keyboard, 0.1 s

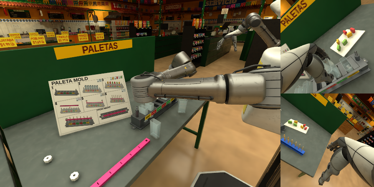R 684 176 1140, 0 100 0, -75 0 67, 104, tips 9 -10 133, 25 112 135, 7 113 135, -11 113 131. L 160 381 858, 1 100 0, 75 0 -66, 49, tips 13 -16 134, 26 -81 135, 7 -81 135, -11 -47 60. Base. Camera 1328, -1 44 90, 100 1 0

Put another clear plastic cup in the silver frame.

L> d1 f6 e1 x15
